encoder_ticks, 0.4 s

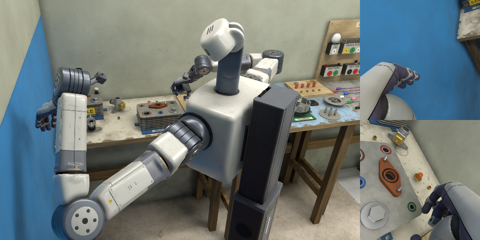R joints 96 87 -99 131 59 -64 54, 455 -346 126, 0 0 -100, 100 -5 0, 21, tips 17 22 107, 17 72 108, 7 44 74, -10 41 66, -21 39 60. L joints 25 80 27 127 92 -106 32, 366 389 339, 0 0 -100, -100 4 0, 96, tips 15 12 123, 21 -106 124, 4 -106 125, -13 -107 122, -28 -104 102. Torso joints 654. Base. Camera -361 863 879, 48 -71 -52, -82 -58 3
3137,3040,925,3540,2718,1325,2667,21,17,22,107,17,72,108,7,44,74,-10,41,66,-21,39,60,2331,2963,2351,3489,3098,842,2414,96,15,12,123,21,-106,124,4,-106,125,-13,-107,122,-28,-104,102,654,0,0,2048

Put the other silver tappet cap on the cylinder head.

3105,3134,930,3393,2972,1490,2163,21,17,22,107,17,72,108,7,44,73,-10,41,66,-21,39,60,2331,2964,2350,3489,3098,842,2414,96,15,12,123,21,-106,124,4,-106,125,-13,-107,122,-28,-104,102,654,0,0,2048
